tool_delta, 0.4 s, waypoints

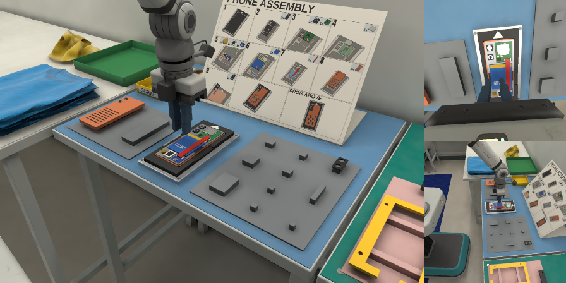R -73 390 665, 1 100 -1, 79 -1 -62, 18. Base. Camera 450, -1 54 84, 100 2 0

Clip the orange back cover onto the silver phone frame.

R499388489501499500557 B500500500
